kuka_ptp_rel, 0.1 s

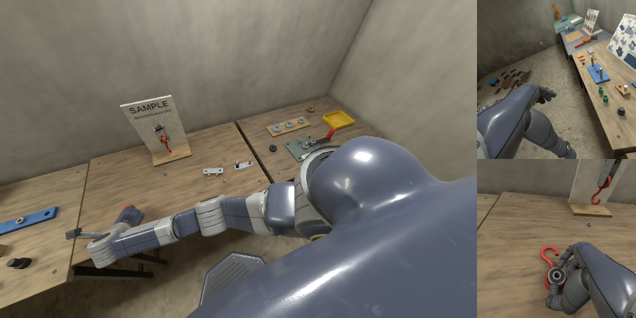R joints -42 48 -43 37 -13 -73 128, 507 211 837, 27 34 -90, 76 -65 -2, 17, tips 16 25 106, 17 69 108, 7 45 63, -10 43 56, -22 42 51. L joints 99 103 -64 120 69 -107 107, 341 480 1214, 25 8 -97, -3 -100 -9, 96, tips 15 12 123, 21 -106 124, 4 -106 125, -13 -107 122, -28 -104 102. Torso joints 654. Base. Head -36 53. Camera 93 -41 1507, 49 -36 -80, -59 -81 0

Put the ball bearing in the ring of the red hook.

R: PTP_REL {A1 -0.14, A2 0.16, A3 0.04, A4 -0.39, A5 0.04, A6 0.20, A7 0.06}
R: GRIP(1.9)
